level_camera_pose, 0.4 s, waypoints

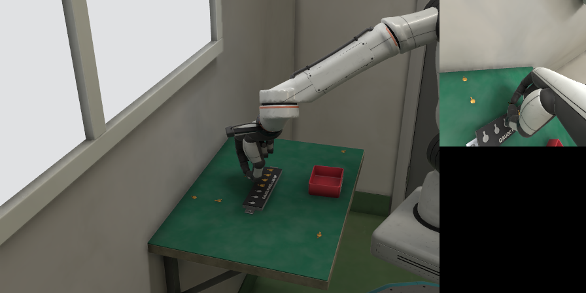R 49 730 1222, -1 100 0, -31 0 95, 0, tips 24 54 155, 26 79 156, 9 64 90, -15 61 80, -31 59 73. Camera 767, -2 46 89, 100 4 0
R512682555499600500469500595000t500500500i500500500m500500500r500500500l500500500

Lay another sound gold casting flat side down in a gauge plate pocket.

R517684550501600500497500600000t501504498i501496498l501500501
